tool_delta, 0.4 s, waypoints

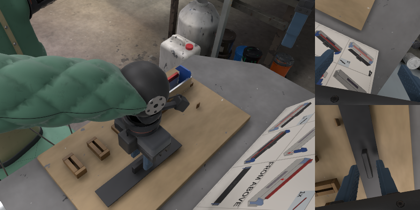R -11 514 306, 0 100 0, 69 0 -72, 30. L 300 299 494, 0 100 0, 53 0 85, 110. Camera 581, 3 75 67, 100 -5 0

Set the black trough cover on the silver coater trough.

R500500522501500501470 L500500500500500500500
